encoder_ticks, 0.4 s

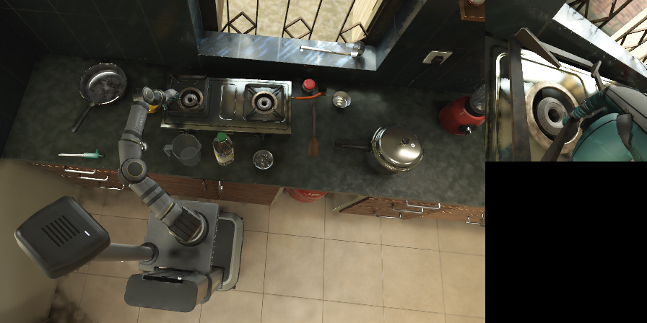R joints -60 66 -71 65 33 59 51, 605 168 159, -2 1 -100, 74 -67 -2, 43, tips 13 -1 105, 13 72 106, 5 37 52. Torso joints 549. Base. Camera -32 -217 1402, 30 3 -95, 11 -99 1
1368,2804,1242,2788,2425,2719,2631,43,13,-1,105,13,72,106,5,37,52,549,0,0,2048

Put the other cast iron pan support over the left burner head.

1368,2825,1266,2818,2434,2675,2633,29,16,39,100,15,40,100,5,38,52,549,0,0,2048
